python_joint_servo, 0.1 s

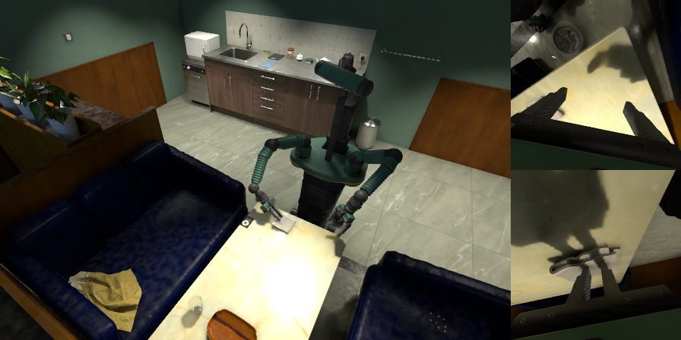R joints 28 69 29 70 25 60 -119, 589 -103 737, -1 77 -64, -100 -1 0, 21. L joints 62 48 64 105 -35 39 -33, 554 237 827, 30 -30 -91, 71 70 0, 110. Torso joints 500. Base. Camera 1658 348 2131, -65 -39 -65, -52 85 0
right.servo_j([0.488, 1.197, 0.511, 1.229, 0.429, 1.049, -2.081])
right.gripper.move(0.021)
left.servo_j([1.078, 0.839, 1.117, 1.827, -0.605, 0.675, -0.580])
left.gripper.move(0.110)
torso.move(0.500)
base.move(0.000, 0.000, 0.000)

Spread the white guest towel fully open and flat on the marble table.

right.servo_j([0.486, 1.219, 0.509, 1.219, 0.425, 1.040, -2.089])
left.servo_j([1.077, 0.839, 1.117, 1.826, -0.605, 0.675, -0.580])
